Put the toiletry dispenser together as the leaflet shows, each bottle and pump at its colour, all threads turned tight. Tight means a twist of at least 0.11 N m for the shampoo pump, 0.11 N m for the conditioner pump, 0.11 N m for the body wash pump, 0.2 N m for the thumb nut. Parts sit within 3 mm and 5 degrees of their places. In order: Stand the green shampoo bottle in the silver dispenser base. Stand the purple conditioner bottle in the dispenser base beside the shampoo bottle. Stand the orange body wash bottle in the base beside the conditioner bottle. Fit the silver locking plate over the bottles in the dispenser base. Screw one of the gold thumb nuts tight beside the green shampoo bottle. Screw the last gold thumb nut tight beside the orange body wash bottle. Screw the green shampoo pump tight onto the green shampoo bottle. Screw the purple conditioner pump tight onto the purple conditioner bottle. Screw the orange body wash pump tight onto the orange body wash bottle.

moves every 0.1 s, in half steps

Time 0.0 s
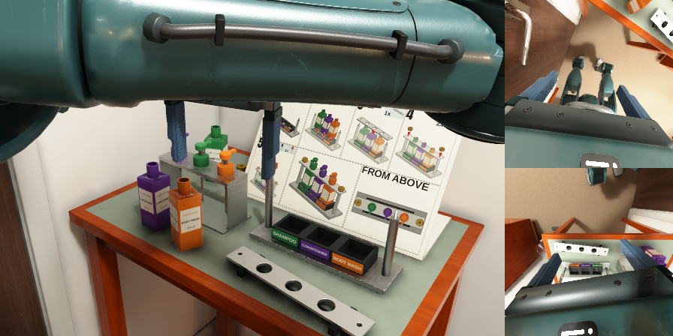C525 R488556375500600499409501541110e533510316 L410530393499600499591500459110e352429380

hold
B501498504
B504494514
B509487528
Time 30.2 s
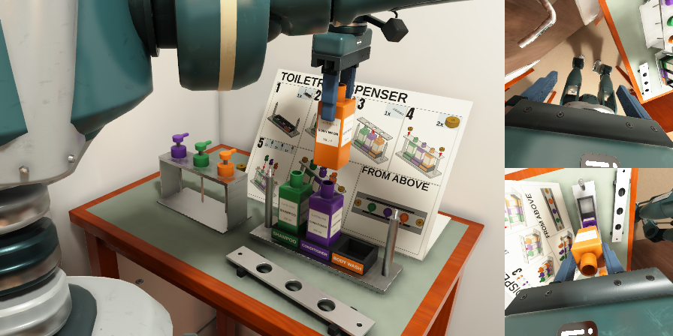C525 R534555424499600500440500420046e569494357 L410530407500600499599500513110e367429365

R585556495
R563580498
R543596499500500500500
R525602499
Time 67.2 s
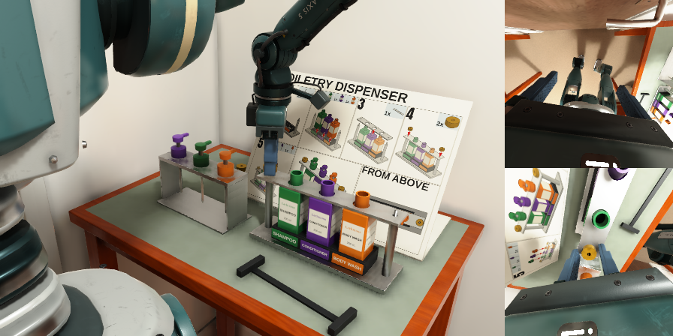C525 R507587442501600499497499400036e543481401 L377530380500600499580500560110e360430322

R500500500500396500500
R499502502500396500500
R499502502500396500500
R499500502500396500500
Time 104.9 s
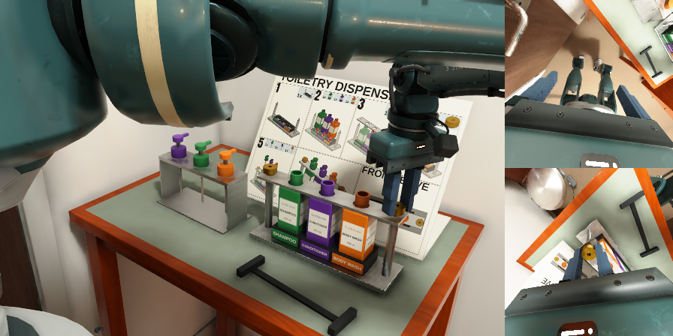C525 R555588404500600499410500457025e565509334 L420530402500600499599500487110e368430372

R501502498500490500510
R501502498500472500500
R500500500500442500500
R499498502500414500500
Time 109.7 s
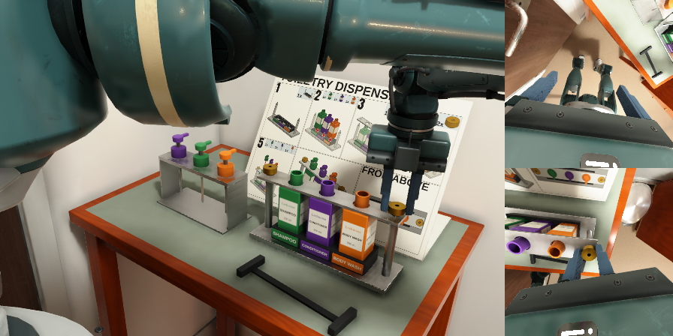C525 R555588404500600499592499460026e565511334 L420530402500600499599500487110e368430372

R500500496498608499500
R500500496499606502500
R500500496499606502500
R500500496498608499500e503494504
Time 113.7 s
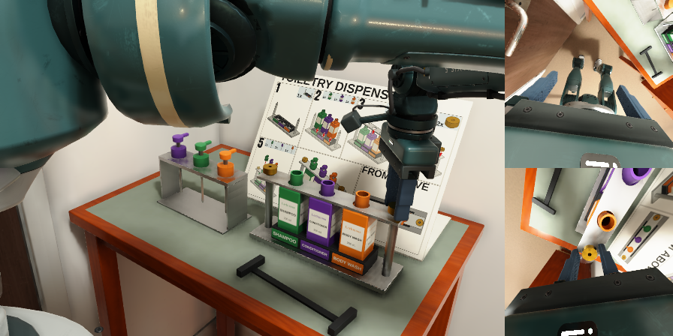C525 R555588404500600499487501599035e565510334 L420530402500600499599500487110e368430372

R501500498500396500500
R500500500500396500500
R500500500500402500485
R500500500500428500500
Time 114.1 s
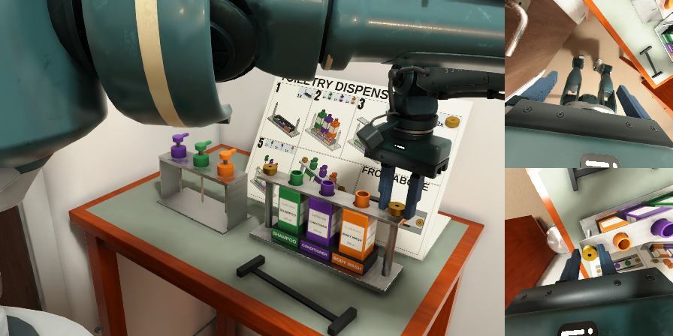C525 R555588403500600499424501565027e565510334 L420530402500600499599500487110e368430372

R500500500500460500500
hold
R503500499500510500500
R502500501500550500495
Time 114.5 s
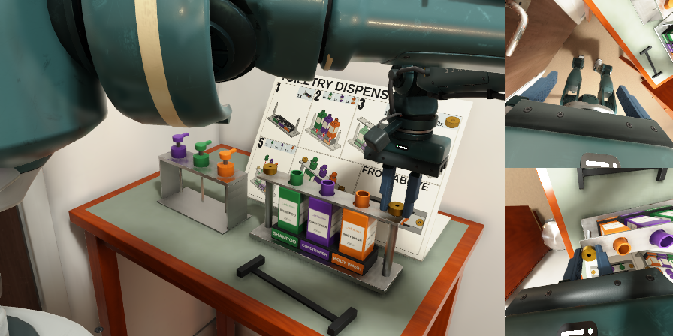C525 R554588404500600499422501563025e565510334 L420530402500600499599500487110e368430372

R502500501500588500500
R502500501500604500500
R503500499498608499500
R503500499498608499500
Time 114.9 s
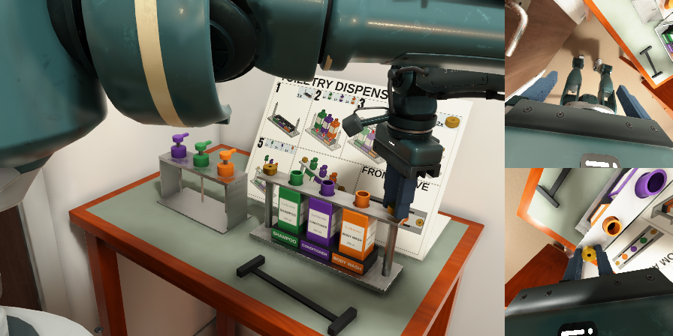C525 R554588404500600499486501599025e565510334 L420530402500600499599500487110e368430372

R503500499498610499500
R503500499498610499500
R504500497498608499500
R504500497498610499500
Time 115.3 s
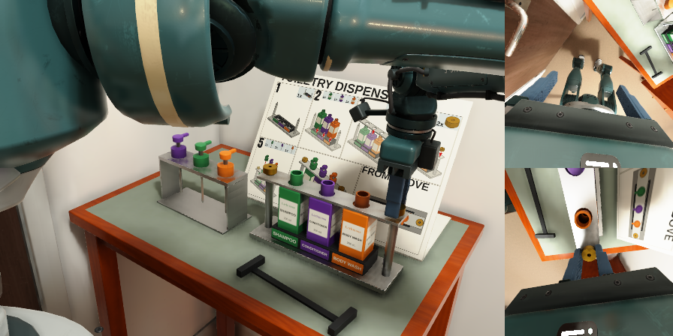C525 R554588404500600499562501579025e565511334 L420530402500600499599500487110e368430372

R504500497498610499500
R504500497498610499500e504492502
R503500495498608499500
R503500495497610501500
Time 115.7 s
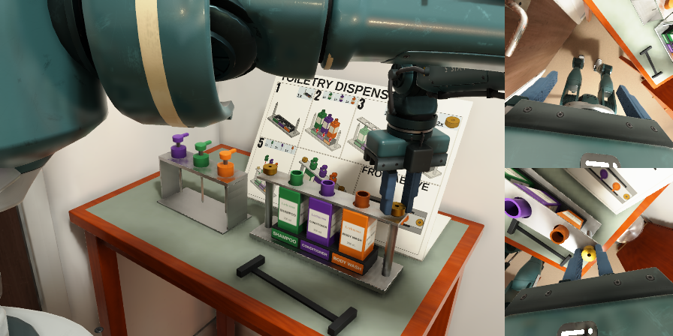C525 R555588404500600499599500510025e565510334 L420531402500600499599500487110e368430372

R503500495497610501500
R501500494497610501500
R501500494497608501500
R500500496497608501500
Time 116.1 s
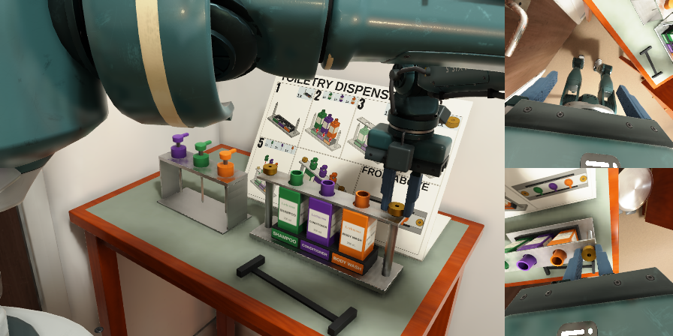C525 R555588404500600499576499435025e565510334 L420530402500600499599500487110e368430372

R500500496497610501500
R500500496497610501500
R498500495497608501500
R498500495498608499500
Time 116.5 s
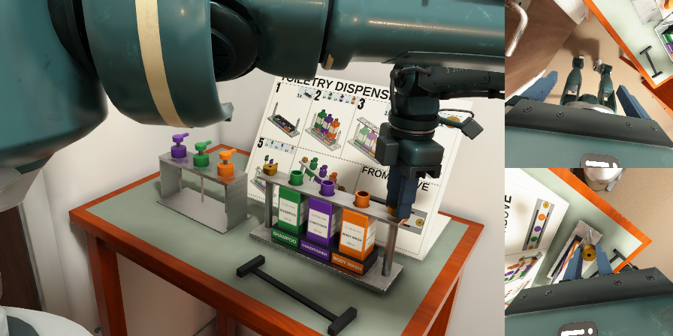C525 R555588404500600499507499400025e565510334 L420530402500600499599500487110e368430372

R497500496498610499500
R497500496499610502500
R497500496499608502500
R497500496499608502500
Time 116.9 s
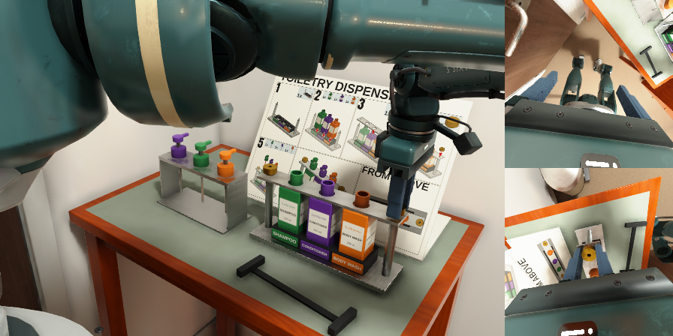C525 R555588404500600499432500427025e565510334 L420530402500600499599500487110e368430372

R498500499497600501500
R498500499497562501500
R498500499500524500500
hold
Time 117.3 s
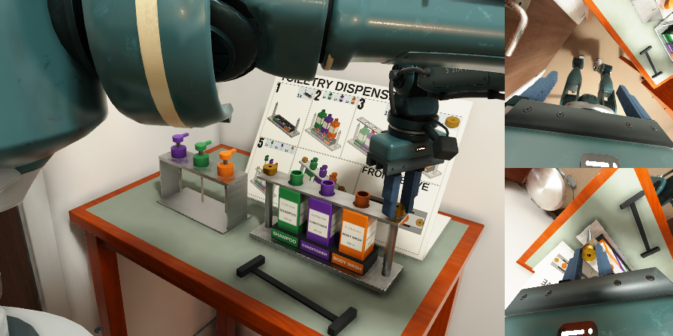C525 R555588404500600499409500458025e565510334 L420530402500600499599500487110e368430372

hold
R500500500500488500510
R500500500500472500500
R500500500500440500500
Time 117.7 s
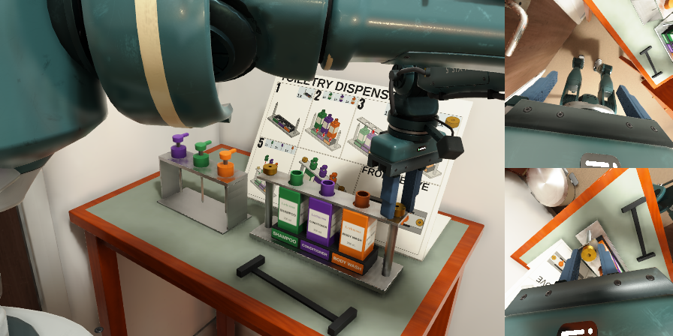C525 R555588403500600499417499444035e565510334 L420530402500600499599500487110e368430372

R500500500500412500500
R500500500500400500500
R500500500500396500500
R501500503500396500500
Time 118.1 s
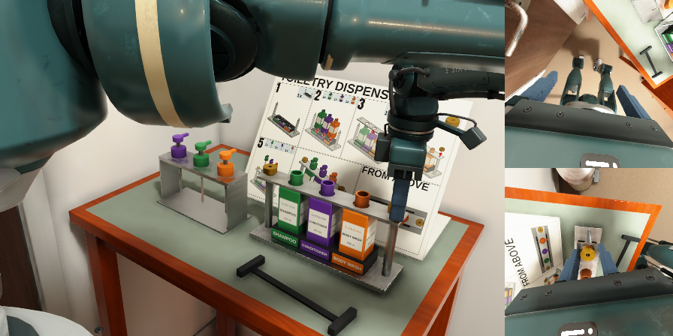C525 R555589403500600498477499403035e565510334 L420530402500600499599500487110e368430372

R501500503500396500500
R500500500500396500500
R500500500502396501500
R500500500502398501500
